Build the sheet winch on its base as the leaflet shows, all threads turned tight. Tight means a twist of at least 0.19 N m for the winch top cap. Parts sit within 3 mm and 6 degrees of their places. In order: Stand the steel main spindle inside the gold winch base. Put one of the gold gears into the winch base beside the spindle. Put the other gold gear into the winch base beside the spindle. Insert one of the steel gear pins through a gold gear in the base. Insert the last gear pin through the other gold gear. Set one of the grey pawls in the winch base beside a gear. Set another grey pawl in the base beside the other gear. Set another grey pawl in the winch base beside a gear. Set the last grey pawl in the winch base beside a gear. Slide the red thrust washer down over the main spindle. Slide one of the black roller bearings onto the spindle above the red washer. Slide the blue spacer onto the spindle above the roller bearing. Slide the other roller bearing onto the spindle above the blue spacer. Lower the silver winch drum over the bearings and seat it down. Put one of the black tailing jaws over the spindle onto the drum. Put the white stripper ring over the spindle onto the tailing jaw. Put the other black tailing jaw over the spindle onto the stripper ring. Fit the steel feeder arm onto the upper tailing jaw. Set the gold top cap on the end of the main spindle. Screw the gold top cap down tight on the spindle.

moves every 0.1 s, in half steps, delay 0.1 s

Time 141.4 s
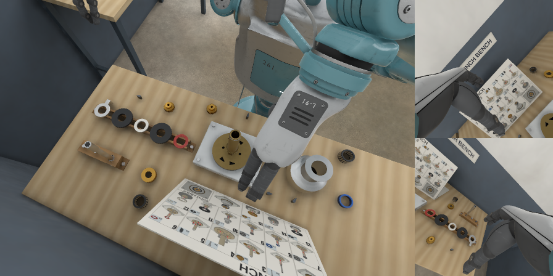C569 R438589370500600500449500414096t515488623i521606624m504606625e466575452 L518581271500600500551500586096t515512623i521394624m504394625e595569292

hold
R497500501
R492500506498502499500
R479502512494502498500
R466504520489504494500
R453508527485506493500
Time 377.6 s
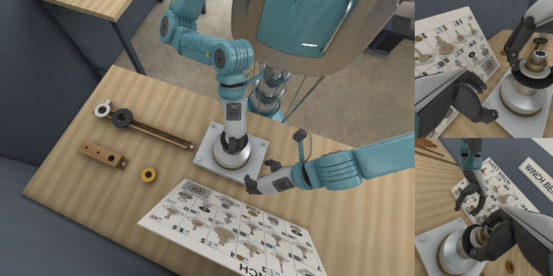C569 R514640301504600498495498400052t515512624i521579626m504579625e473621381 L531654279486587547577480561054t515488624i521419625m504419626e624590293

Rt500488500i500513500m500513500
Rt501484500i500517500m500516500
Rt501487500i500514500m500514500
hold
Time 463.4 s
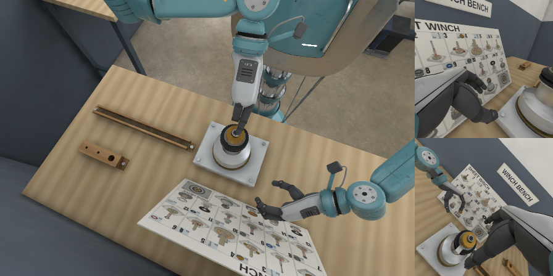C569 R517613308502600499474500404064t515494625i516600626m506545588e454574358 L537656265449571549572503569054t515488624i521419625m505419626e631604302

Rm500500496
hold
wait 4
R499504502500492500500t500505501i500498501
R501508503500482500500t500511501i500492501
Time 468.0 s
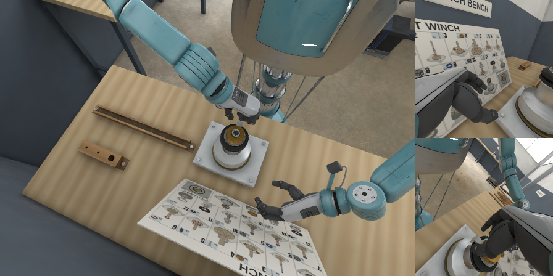C569 R518632313500600500596500471027t515518624i515576626m506544574e446577369 L537656265449571550572503569054t515488624i521419625m505419626e631604302

R513430530e487462506
R513448525e493468502
R507468517502500501500
R503484509
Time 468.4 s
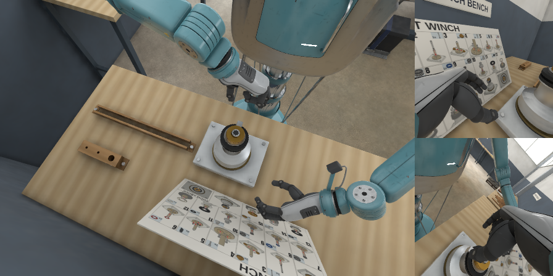C569 R520618318500600500596500471040t515509624i515585626m506544574e444569370 L537656265449571550572503569054t515488624i521419625m505419626e631604302

hold
hold
hold
hold
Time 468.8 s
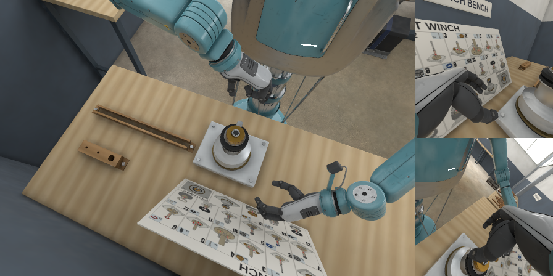C569 R521616319500600501596501471040t515509624i515585626m506544574e443568370 L537656265449571549572503569054t515488624i521419625m505419626e631604302

hold
hold
hold
hold
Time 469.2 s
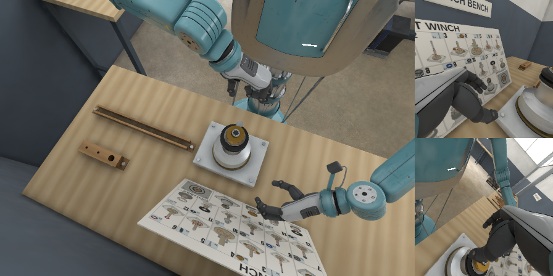C569 R521616319500600501596500471040t515509624i515585626m506544574e443568370 L537656265449571549572503569054t515488624i521419625m505419626e631604302

hold
hold
hold
hold
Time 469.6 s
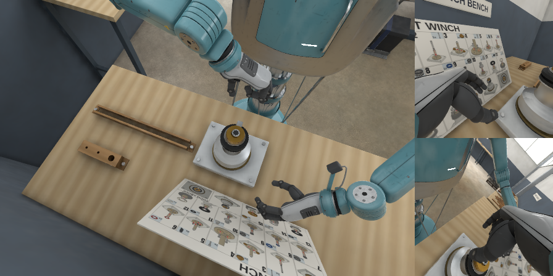C569 R521616319500600501596500471040t515509624i515585626m506544574e443568370 L537656265449571549572503569054t515488624i521419625m505419626e631604302

done
